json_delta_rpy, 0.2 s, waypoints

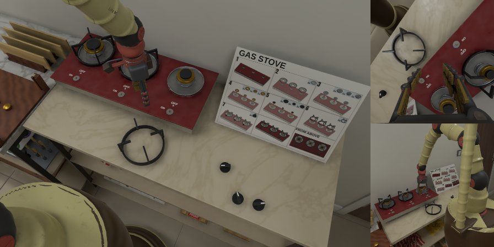R 575 30 1020, 1 0 -100, 72 69 1, 62. Base. Camera 111 -328 1790, 46 20 -87, 38 -92 -1

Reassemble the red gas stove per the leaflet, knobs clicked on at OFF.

{"arm": {"position": {"x": -45.6, "y": -23.4, "z": -14.6}, "rotation": {"roll": -0.2, "pitch": 0.4, "yaw": 0.1}}, "base": {"forward": -0.1, "left": 0.0, "turn_left": 0.0}}
